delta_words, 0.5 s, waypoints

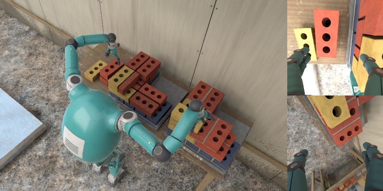R 393 1237 706, 36 93 5, 83 -35 44, 126, tips 0 -75 146, 12 74 147, -12 74 147. L -205 1439 1431, -2 100 1, 76 2 -65, 120, tips 0 69 145, 12 -68 147, -12 -68 147. Base. Camera 1704, 3 80 59, 100 -4 0

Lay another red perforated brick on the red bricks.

R right 0 L left 24 down 78 away 46 tipaway 2 cw 1 tipleft 2 close 1t500500500i500500500m500500500 B500500500
